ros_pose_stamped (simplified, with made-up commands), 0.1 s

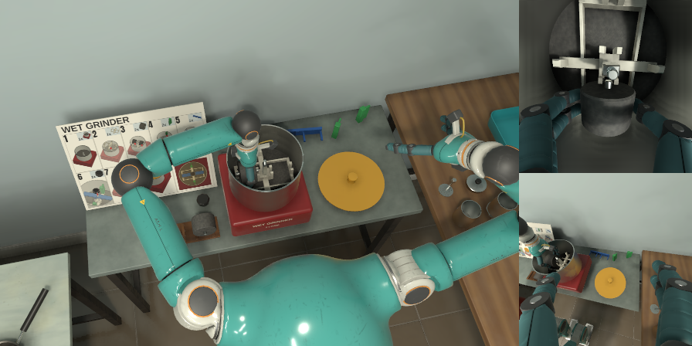R 333 -315 497, 73 21 -65, 26 -97 -2, 126, tips 0 -75 146, 12 74 147, -12 74 147. L 477 57 193, -1 0 -100, -100 0 1, 65, tips 0 43 145, 12 -39 147, -12 -39 147. Base. Camera -155 161 1402, 45 -10 -89, -19 -98 1
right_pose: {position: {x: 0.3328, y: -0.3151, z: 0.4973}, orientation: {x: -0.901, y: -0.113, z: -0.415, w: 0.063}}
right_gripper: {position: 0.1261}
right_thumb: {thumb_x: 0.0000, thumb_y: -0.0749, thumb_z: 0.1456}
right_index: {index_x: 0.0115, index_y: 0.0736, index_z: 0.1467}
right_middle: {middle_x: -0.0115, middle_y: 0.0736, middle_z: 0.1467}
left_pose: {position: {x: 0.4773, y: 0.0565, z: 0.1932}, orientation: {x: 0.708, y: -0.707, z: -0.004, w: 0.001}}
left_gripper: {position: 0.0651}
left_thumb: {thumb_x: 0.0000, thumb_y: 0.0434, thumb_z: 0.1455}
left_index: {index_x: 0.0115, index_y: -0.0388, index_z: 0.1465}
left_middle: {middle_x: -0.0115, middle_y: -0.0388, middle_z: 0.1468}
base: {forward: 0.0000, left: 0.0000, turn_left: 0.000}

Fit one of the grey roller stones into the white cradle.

right_pose: {position: {x: 0.3324, y: -0.3151, z: 0.4974}, orientation: {x: -0.901, y: -0.113, z: -0.415, w: 0.063}}
left_pose: {position: {x: 0.4758, y: 0.0565, z: 0.1839}, orientation: {x: 0.710, y: -0.704, z: -0.004, w: 0.001}}
left_gripper: {position: 0.0501}
left_thumb: {thumb_x: 0.0000, thumb_y: 0.0262, thumb_z: 0.1433}
left_index: {index_x: 0.0115, index_y: -0.0245, index_z: 0.1445}
left_middle: {middle_x: -0.0115, middle_y: -0.0245, middle_z: 0.1447}
base: {forward: -0.0001, left: 0.0000, turn_left: 0.000}
